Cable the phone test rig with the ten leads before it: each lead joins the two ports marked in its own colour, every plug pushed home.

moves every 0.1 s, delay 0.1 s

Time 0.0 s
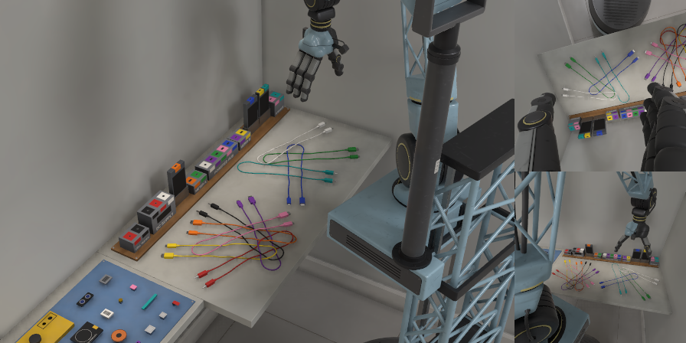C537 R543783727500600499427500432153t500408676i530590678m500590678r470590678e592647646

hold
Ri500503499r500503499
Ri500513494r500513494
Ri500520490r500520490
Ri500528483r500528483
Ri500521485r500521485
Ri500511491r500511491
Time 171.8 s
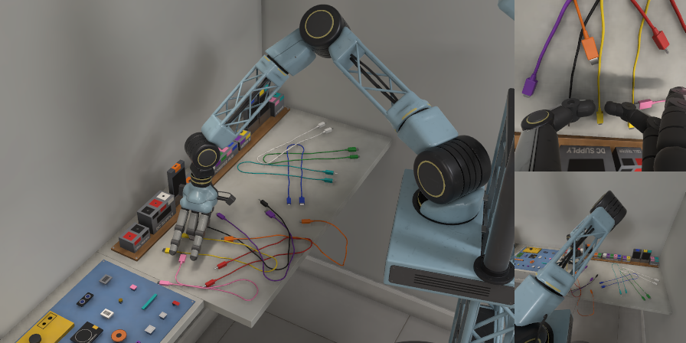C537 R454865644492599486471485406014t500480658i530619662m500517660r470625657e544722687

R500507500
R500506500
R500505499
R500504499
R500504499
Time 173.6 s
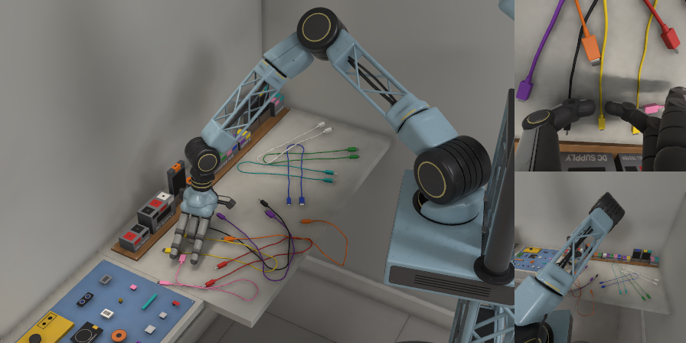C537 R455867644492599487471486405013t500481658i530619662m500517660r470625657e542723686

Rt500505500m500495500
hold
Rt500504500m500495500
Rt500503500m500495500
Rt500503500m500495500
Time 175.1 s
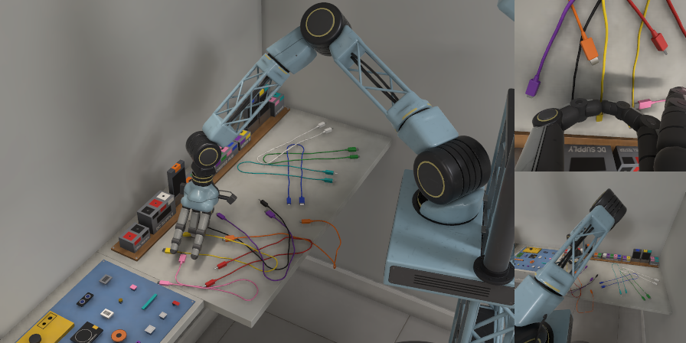C537 R456860645492599487469485406000t500490659i530618663m500508662r470622659e546718686

R510481509499508500500i500495504r500492506
R512484512499511500500i500494504r500492506
R513489514500512500500i500494504r500492506
R512495516500513500500i500494504r500492505
R512502518500513500500i500493505r500492505
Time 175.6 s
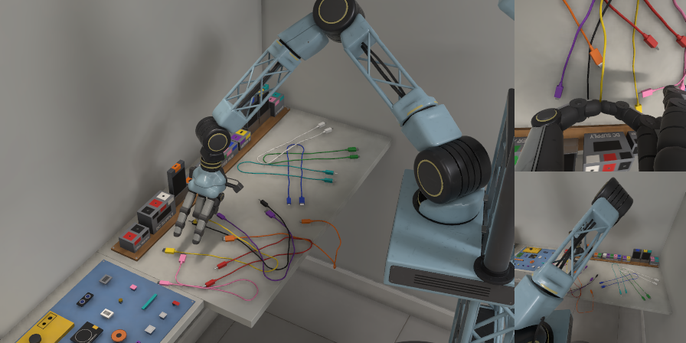C537 R461853651489599488452484414000t500490659i530610669m500508662r470611668e553709687

R511508519500513499500i500493504r500492505
R508512518500512499500i500497502r500492505
R503516515500510500500i500500499r500492505
R501518512500507500500i500499500r500493503e497510504
R500520508i500498501r500496502e495513504
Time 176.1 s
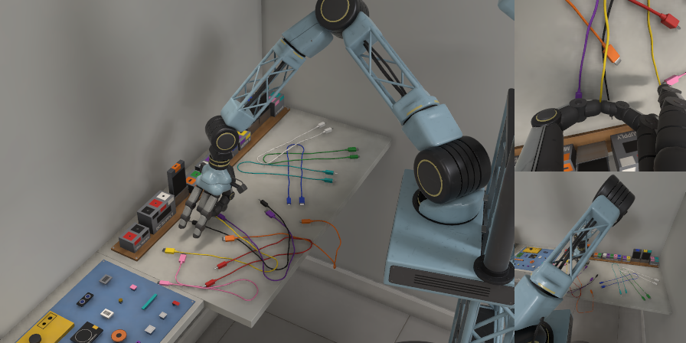C537 R465860660488599490436484425000t500490659i530604672m500508662r470599675e554710688

R499519505500501500500i500495503r500497501e494512503
R498513502m500478485r500497501e495508501
R499508501t500511492i500497501r500499500e497504500
Rt500505494i500507495m500488490r500509495e499501500
Rt500495499i500519487m500502496r500517491
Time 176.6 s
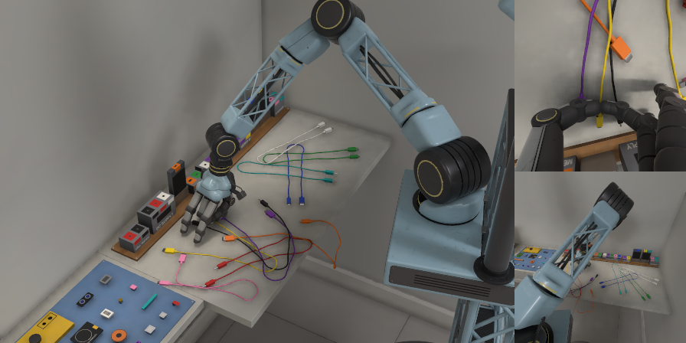C537 R464866661488599490435485426000t500490658i530600674m500508662r470597675e552714689

R500502500500500501500t500489500i500522485m500510498r500522486
Rt500488501i500518487m500512499r500519487
Rt500488502i500509493m500509501r500513490
Rt500491502i500504497m500504501r500508494
Rt500492502
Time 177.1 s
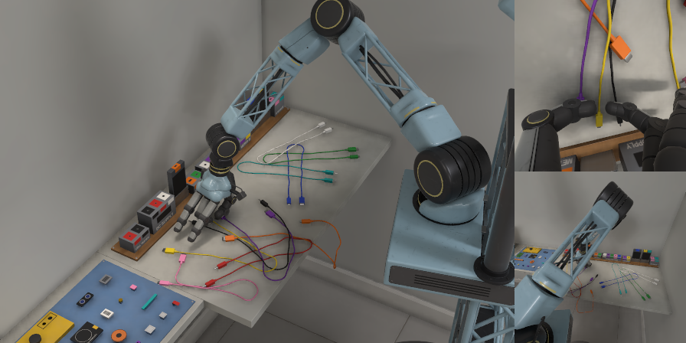C537 R464866661487599491435484426015t500481656i530624657m500519660r470623658e552713688

R501501500t500492502
R501497500t500492503
R501491499
R502483498t500496503
R504477497500500500500t500504501m500499500
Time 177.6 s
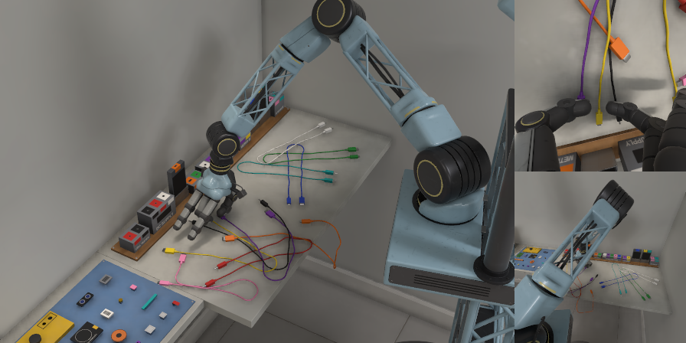C537 R465862661487599491435484426024t500473659i530625657m500519660r470625657e553710688

R505476497t500506498m500496498e513485499
R506481497t500503499m500499500
R503489499t500501499
Rt500504498i500498502m500494497r500498502
Rt500500501i500499501m500501500r500499501
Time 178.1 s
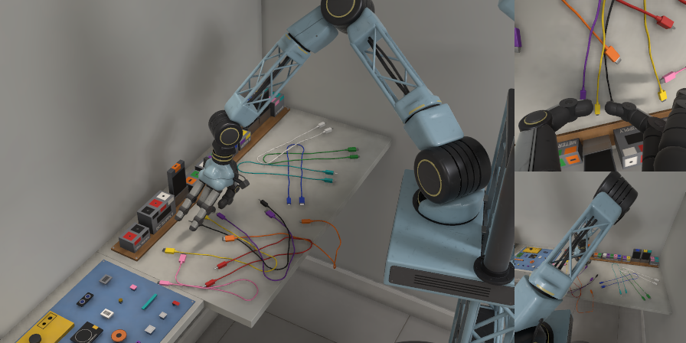C537 R466854660487599491435484426016t500477657i530624657m500516659r470624657e558705687

Rt500502501i500500499r500500499
Rt500501501m500504502
Ri500502498r500502498
Ri500503497r500503497
Ri500503497r500503497
Ri500505496r500505496
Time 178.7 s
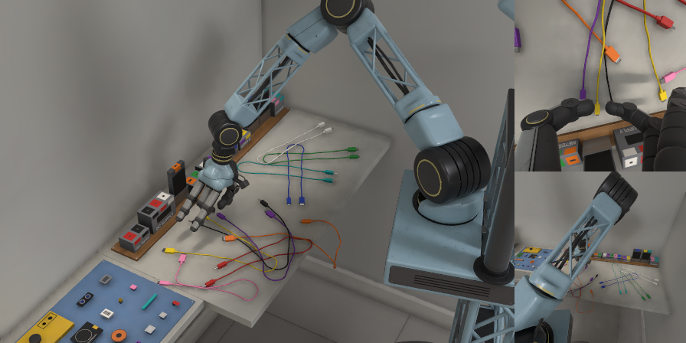C537 R466854660487599491435484426016t500479658i530620661m500518660r470620661e557705687

Rr500503497
R499497499500499500500t500501500i500505496r500505496
R493488498500496500500m500499500r500505496
R484485497500491500500
R474496495500484500500r500502498
R470511494500481499500
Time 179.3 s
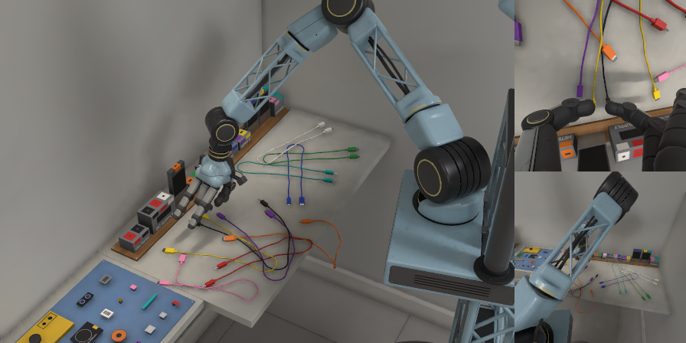C537 R462850659488599489442484420015t500480658i530625657m500518660r470625657e556708688

R479519496500488500500
R492517498500496500500e491518504
R500509500
hold
hold
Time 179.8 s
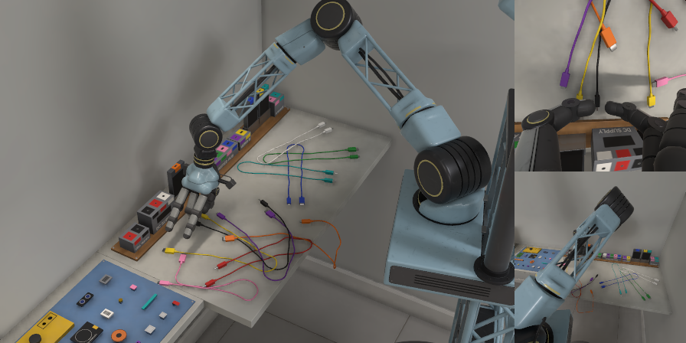C537 R455857658490599487455484412015t500480658i530625657m500517660r470624657e551717690

R501499500
hold
hold
hold
R503504498502500500500
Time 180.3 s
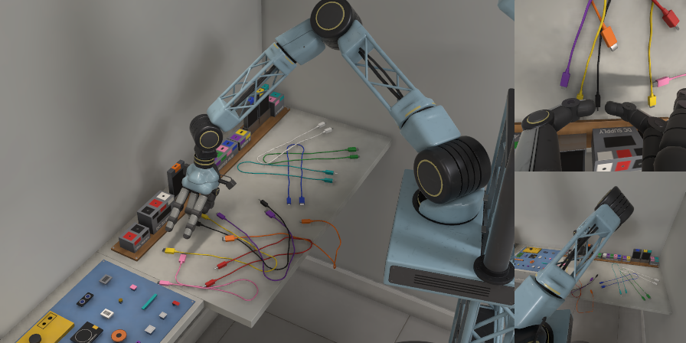C537 R455857658490599488455484412015t500480658i530625657m500517660r470624657e551717690

R506508496503500499500
R507510495504500498500
R507511495504500498500
R507511496503500498500
R505511496503500498500
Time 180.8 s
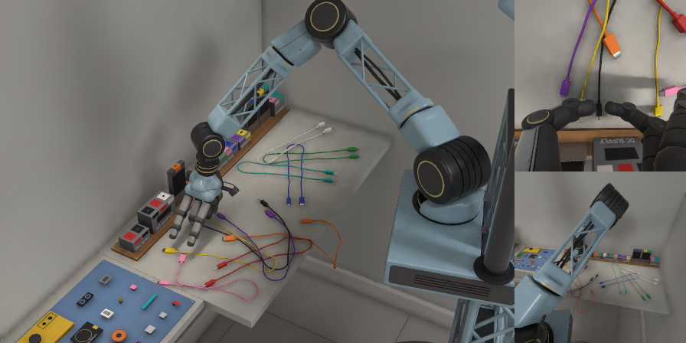C537 R459862656493600493454491412015t500480658i530625657m500517660r470624657e547715686

R503510498
R501509499
R501508500
R501507500
R500506500
